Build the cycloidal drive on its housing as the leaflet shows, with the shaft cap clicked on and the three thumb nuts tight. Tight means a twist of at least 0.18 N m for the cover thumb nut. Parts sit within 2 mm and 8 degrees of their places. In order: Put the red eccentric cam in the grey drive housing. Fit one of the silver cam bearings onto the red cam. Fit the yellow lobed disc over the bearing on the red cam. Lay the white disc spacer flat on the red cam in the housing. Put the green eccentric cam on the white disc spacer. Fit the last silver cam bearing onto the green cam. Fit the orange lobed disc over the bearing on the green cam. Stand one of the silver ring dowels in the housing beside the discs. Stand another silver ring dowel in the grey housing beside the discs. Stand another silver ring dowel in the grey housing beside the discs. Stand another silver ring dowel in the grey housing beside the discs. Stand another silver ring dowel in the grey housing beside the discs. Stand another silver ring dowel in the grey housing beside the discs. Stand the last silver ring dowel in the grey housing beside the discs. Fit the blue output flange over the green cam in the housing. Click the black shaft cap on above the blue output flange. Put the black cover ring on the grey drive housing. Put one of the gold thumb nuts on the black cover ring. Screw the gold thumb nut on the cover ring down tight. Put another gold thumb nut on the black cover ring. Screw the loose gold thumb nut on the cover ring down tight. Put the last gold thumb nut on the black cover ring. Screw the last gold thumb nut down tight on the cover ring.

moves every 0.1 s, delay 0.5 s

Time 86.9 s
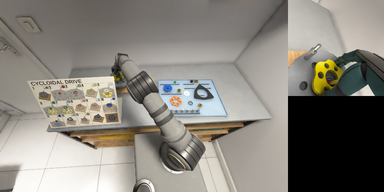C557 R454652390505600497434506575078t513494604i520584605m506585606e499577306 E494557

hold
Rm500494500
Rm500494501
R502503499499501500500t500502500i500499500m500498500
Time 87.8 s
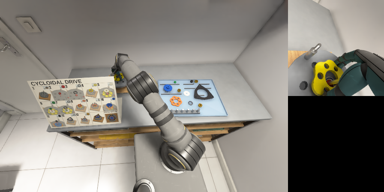C557 R454653390505600496434506575074t513495604i520582605m506581605e499577306 E494557

R505499498503506505500
R506498497503506505500
R507499496502505504500
R507499496502505504500
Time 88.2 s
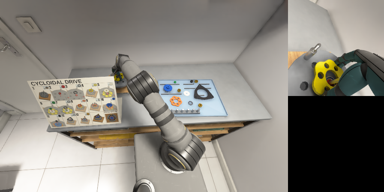C557 R454653390503600497437504577072t512498605i520581606m506582605e499576306 E494557

R507499496502504503500
R506498497502503503500
R504499498501502502500
hold
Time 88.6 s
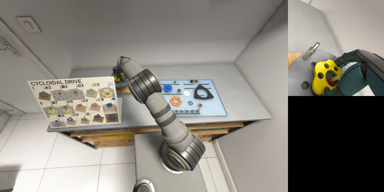C557 R455649390497600501442498581071t512497604i520580605m506581605e501570305 E494557

hold
hold
R501499501500501499500
R500499502501502498500
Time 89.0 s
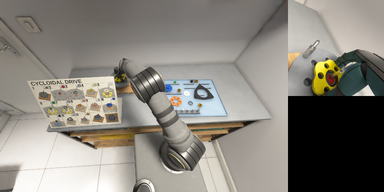C557 R457649389494600503445494584071t512497604i520580605m505581605e503567304 E494557

R500501502
R500502502
R501503501500501500500
hold
R501502500
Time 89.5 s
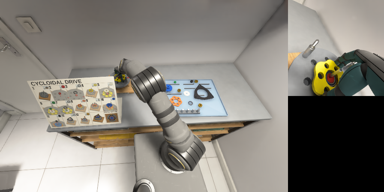C557 R457649389494600503446494584071t512497604i520580605m505581605e504566304 E494557

hold
hold
R500502500499500499500
R500502500499500498500
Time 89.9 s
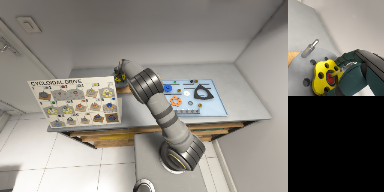C557 R457650390495600504448494585071t512497604i520580605m505581605e502567303 E494557

R500502501498500497500
R500502500498500497500
hold
R500501500
hold
R501501500500500500500
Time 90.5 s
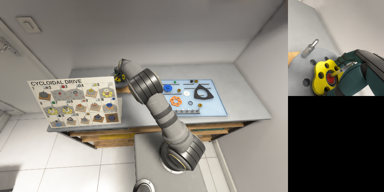C557 R457653389496600503448495585071t512497604i520580605m505581605e501571302 E494557

hold
hold
Rt501504501i500499500m500498500
Rt500499500i500499500m500499500
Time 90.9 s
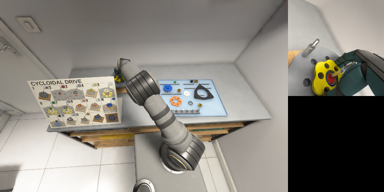C557 R457650390499600501448498585071t512497604i520580605m505581605e500569303 E494557

Ri500501500m500501500
Rt500498500i500502500m500502500
Rt500498500i500503500m500503500
Rt500497500i500503500m500503500
Rt500497499
Rt500497499
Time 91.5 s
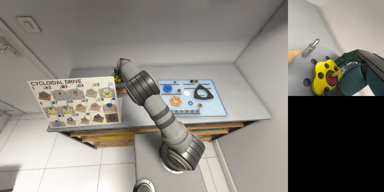C557 R457650390499600501448498585073t512496604i520580605m506581605e499569303 E494557

R501496500i500501500m500501500
R501490500t501497499
R501478500
R502465500t501500500
R508457499t500502501
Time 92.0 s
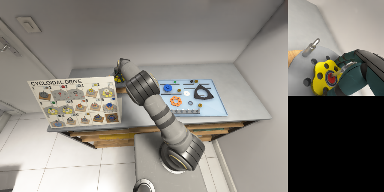C557 R457650390499600501448498585079t512493604i520584605m506585605e500569303 E494557

R519456497499500500500e510481486
R528465496499500499500
R531479495
R525492496499500499500
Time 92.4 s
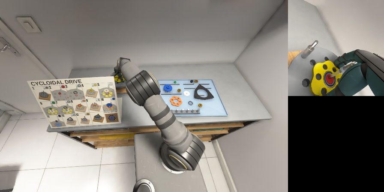C557 R457648389499600501448498585081t512491603i520586605m506585605e500568302 E494557

R516503498
R508507500
hold
hold
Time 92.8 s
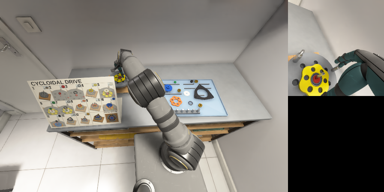C557 R461635389499600501448499585081t512492604i520586605m506585605e503563298 E494557

hold
hold
hold
Ri499501500m499495500
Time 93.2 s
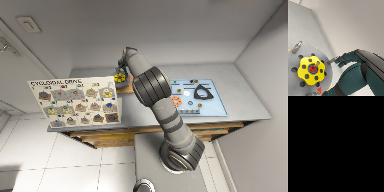C557 R467637387500600500448500585080t512493604i520586605m506585605e505563296 E494557

Rt500499500i496502500m498474494
Rt500498499i494503499m499456476
Rt500497499i494502499m500459462
Rm502477468
Rm501493482
Rm500497493
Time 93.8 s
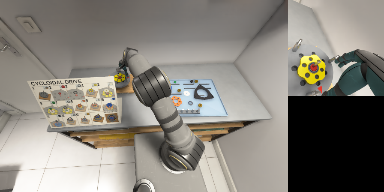C557 R468635388500600500448500585080t512493604i520586605m505585605e506560297 E494557

Rm500500495
R502500500t500507501i499497501
R506499499t501510499i500492501
R514499497t500513494i500488496
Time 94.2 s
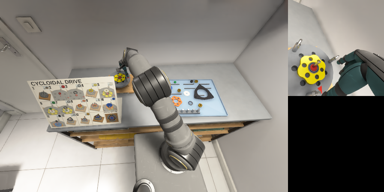C557 R468635388500600500448500585061t513490603i514589604m505538571e506560297 E494557

R528503495t500513487i500488491
R543509493500499500500t500509490i500490489
R557514491t500505500i500495499m500500499
R566517489t500500498i500501498m500499500
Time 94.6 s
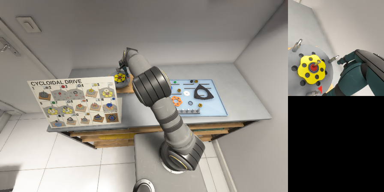C557 R468635388500600500448500585059t512491604i513588604m505537563e506560297 E494557

R571518488500499500500t500502497i500500499
R572519487t501508495i501492496m500500499
R573520487499499500500t501514497i502484496m500500497e530493502
R572520487t500498499i500500496m500501500
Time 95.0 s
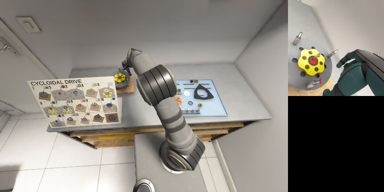C557 R475636386500600500448500585035t512508594i513572597m505537562e510557296 E494557

R572520488499499500500t499494499m500500501
R572520488m500500502
R572520488500498499500t500496499
R572520487
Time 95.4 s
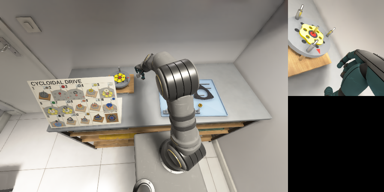C557 R496641383500600501447499585030t513511592i513570595m505536562e522553296 E494557

R572520487
R572520487
R572520488500499500500
R572519488e524516519
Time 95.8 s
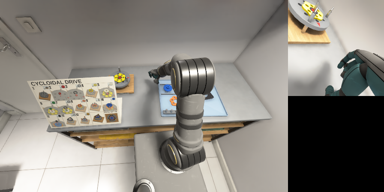C557 R519648379499600500446500584030t512511591i513569591m505537562e530552298 E494557

R568518489
R563517489499499500500
R553515490
R545512492
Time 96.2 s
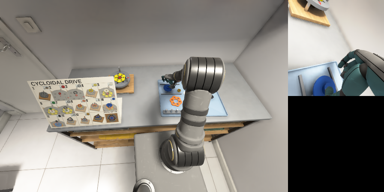C557 R542658373500600500445500583031t513509591i513570591m505537562e538557300 E494557

R533509494
R523506496
R513503498
hold
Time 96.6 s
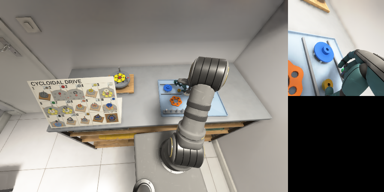C557 R564660371500600500444500583031t513509591i513570591m505537562e546559307 E494557

hold
R500500500
hold
hold
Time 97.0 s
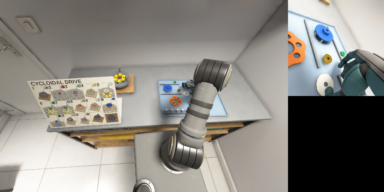C557 R577664368499600499443500582031t513509591i513570591m505537562e552564310 E494557

hold
hold
R499500501
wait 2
R499505500501498500500
R498511499501497499500
R498515499
R499517500
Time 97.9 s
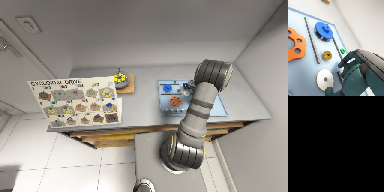C557 R578664368500600500444500583031t513509591i513570591m505537562e553564311 E494557

R500514500500499500500
R500512500
R500509500
R500506500
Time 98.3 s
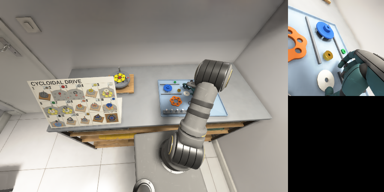C557 R578669367500600500442500582031t513509591i513570591m505537562e553568310 E494557

hold
hold
Rt500502500i500497500
Rt500505500i500495500
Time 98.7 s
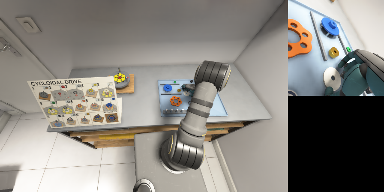C557 R578671368500600500441500581031t513509591i513570591m505537562e554567313 E494557

hold
Rt501506500i501495501
Ri501495501
Rt501501500i500500501
Rt500502499i500497499m500500499
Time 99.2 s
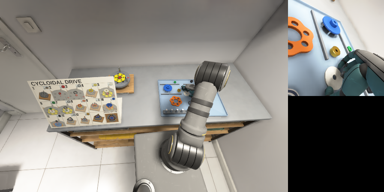C557 R577674367501600500441500581031t513510591i513569591m505537562e554571313 E494557

Rt500503499m500500498
R500502500i501496499m500500497
R500500500
R500498500m500500498
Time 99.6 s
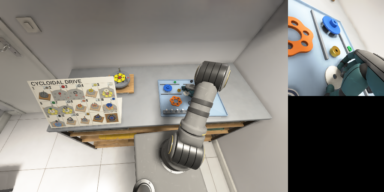C557 R577674367500600501441500581025t513514591i514565591m505537562e554571313 E494557

R500495500
R499492500
R500489500t500504499i500495499m500500499
R500487500
R500486500t500505499i500494499m500500498
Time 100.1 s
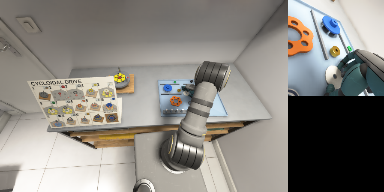C557 R577675367500600501441500581025t513514590i514565591m505537560e555571313 E494557

R500487500t500506499i501493498
R500491500
Rt500508499i501491498m500500498
hold
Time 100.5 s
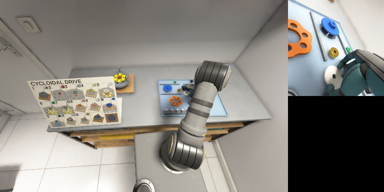C557 R577670368500600500441500581024t513514590i514564591m505537558e554567313 E494557

Rt500509498i501490497m500500498
Rt501510498i502490497m500501498
hold
R501500503
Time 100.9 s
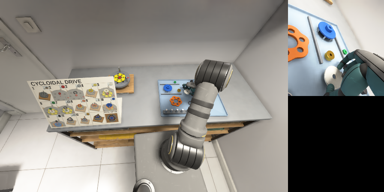C557 R578666368500600500441500581024t513514591i513564591m505537557e553564311 E494557

R502500507500501500500
R505500513500502500500
R507501520500503500500
R509501523500503500500
R508501523
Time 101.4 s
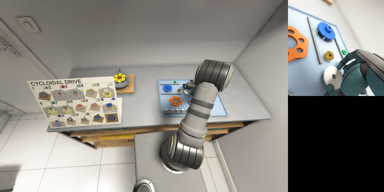C557 R578665368500600500441500581025t513514591i514564592m505538554e553564311 E494557

R507501519500502500500
R505500515e499510508
R504500509
R502500505
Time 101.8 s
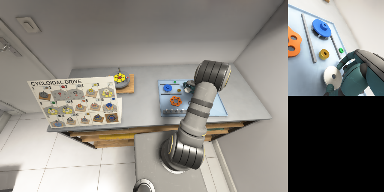C557 R579668371500600500443500582025t513514591i514564592m505538554e553569311 E494557

R501500502
hold
hold
hold
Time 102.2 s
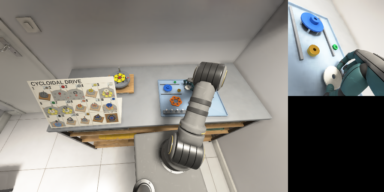C557 R581666378500600500444500583025t513514591i514564592m505538554e555570315 E494557

R500502500500501500500
R500505500
R500507500
R501507500
R501506500
hold
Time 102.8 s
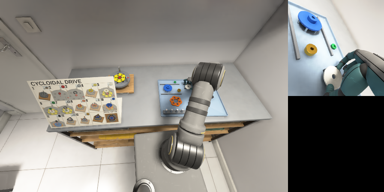C557 R582666379500600500445500583025t513514591i514564592m505538554e554571316 E494557

R500503500
hold
hold
hold
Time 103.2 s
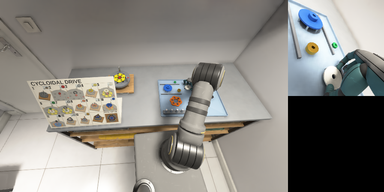C557 R582668379500600500445500584025t513514591i514564592m505538554e555572317 E494557

Rt500508498i501492497m500500499
Rt500503499i500497499m500500499
Rt500499500i500501500m500500501
Rt499498500i500502500m500500501
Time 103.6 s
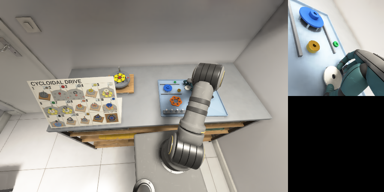C557 R582669379500600500445500584025t513514591i514564592m505538554e555572317 E494557

Ri500503500
Rt498496500i499505500m500499502
Rt499497500m500499505
Rt500498500m500499506
Rm500500505
R499502500t501500500m500500504
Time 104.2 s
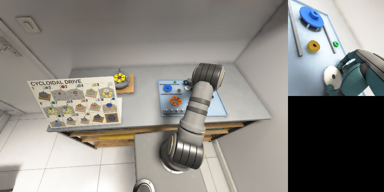C557 R582669379500600500445500584026t513513591i514565592m505538554e555572317 E494557

R499504500
R499505500
R500504500
R500502500
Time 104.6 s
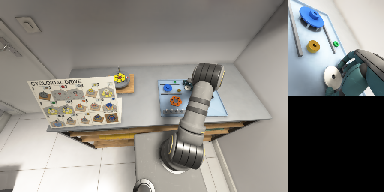C557 R582669379500600500445500584031t512510591i513569592m505536559e555572317 E494557

R500501500
hold
hold
Rt500504499i500496500
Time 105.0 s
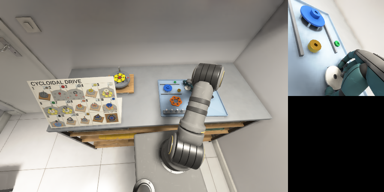C557 R582670379500600500445500584031t513510591i513569592m505536562e555573317 E494557

hold
Ri501495500
Rt501503500
Rt500502500i500498499
Rt500504500i500496499m500500498
R500499500t500506499i500494498m500500497
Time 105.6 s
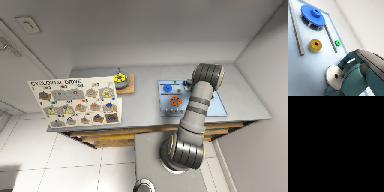C557 R582671379500600500445500584028t513511591i513568592m505536562e555573317 E494557

R500498500
R499494500t501507499i501494499m500500497
R497488500
R487484502500499500500m500500497
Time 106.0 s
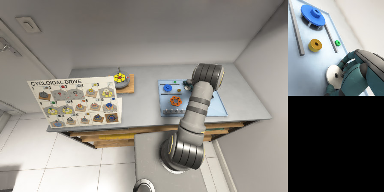C557 R582671379500600500445500584026t513513591i513566591m505536562e555573317 E494557

R471483503
R454482506500498500500
R442482507500498500500m500500498
R435481508499497501500
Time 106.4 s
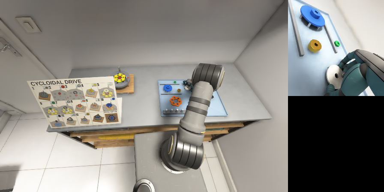C557 R582670379500600500445500584025t513514590i513565591m505537558e555573317 E494557

R432481508
R431481508499497501500m500501498e469483487
R431481508e469485487
R431481508500497500500
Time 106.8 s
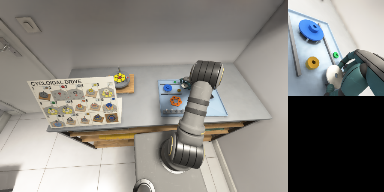C557 R572664380500600500444500583025t513514591i513565591m505537556e551568315 E494557

R431481508
R431481508500497500500
R431481508
R431481508501497501500
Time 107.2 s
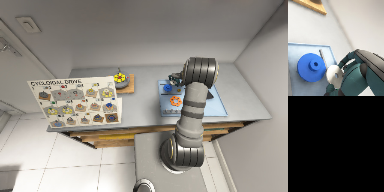C557 R550658383500600499442500581025t513514591i513565591m505537554e542562311 E494557

R431481508
R431481508501497501500
R431481508500498500500
R431481508500498500500
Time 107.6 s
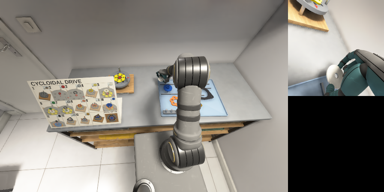C557 R528652385500600499440501580025t513514591i513565591m505538553e533558307 E494557

R431482508500498500500e468509497
R430483506
R430485504500498500500
R431488501
